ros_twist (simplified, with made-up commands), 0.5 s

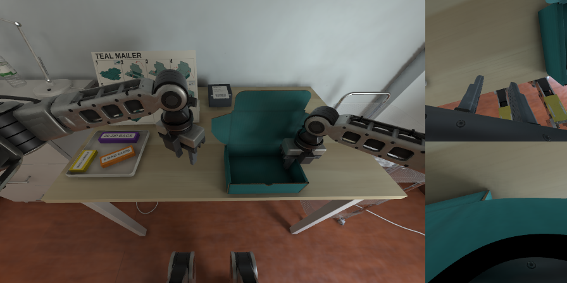R 415 -274 758, 1 0 -100, 1 -100 0, 9. L 380 76 860, 0 0 -100, -50 -87 0, 40. Base. Head 0 48. Camera 119 0 1215, 67 0 -74, 0 -100 0

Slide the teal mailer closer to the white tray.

right_twist: {linear: {x: 0.091, y: 0.096, z: 0.000}, angular: {x: 0.00, y: 0.00, z: 0.00}}
right_gripper: {position: 0.006}
left_twist: {linear: {x: 0.086, y: 0.259, z: -0.003}, angular: {x: -0.01, y: -0.01, z: -0.39}}
left_gripper: {position: 0.040}
cmd_vel: {linear: {x: 0.000, y: 0.000}, angular: {z: 0.000}}
head: {pan: 0.00, tilt: 0.00}
